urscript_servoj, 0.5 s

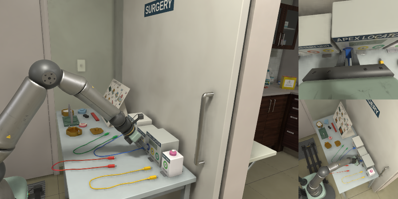R joints 3 27 15 107 -69 14 -107, 672 75 55, 66 -2 -75, -3 -100 0, 17. Torso joints 387. Camera 232 -765 549, 46 85 -25, 89 -46 5
servoj([0.0536, 0.4706, 0.2693, 1.8667, -1.2085, 0.2499, -1.8651])
rq_move(216)
set_torso([0.387])

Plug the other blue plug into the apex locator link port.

servoj([0.0556, 0.4676, 0.2712, 1.8698, -1.2066, 0.2502, -1.8669])
rq_move(179)
